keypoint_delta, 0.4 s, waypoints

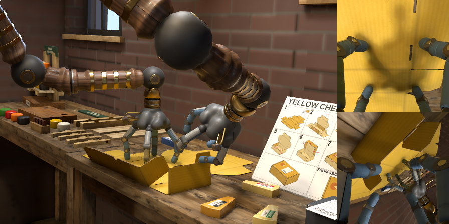R 99 328 1394, -47 66 58, -42 -75 51, 85, tips 0 -44 175, 60 0 179, 0 60 179, -60 0 179. L -46 432 1636, 0 100 0, -99 0 12, 146, tips 0 83 179, 77 -1 178, 1 -83 179, -83 -1 179. Base. Camera 452, 1 16 99, 100 -4 0

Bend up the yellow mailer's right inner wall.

R499506502508517491488476514t500473505i499500500m500499500r500500500 L499516497493498500502500500t500500500i490500502m499500500r515498501 B500499499
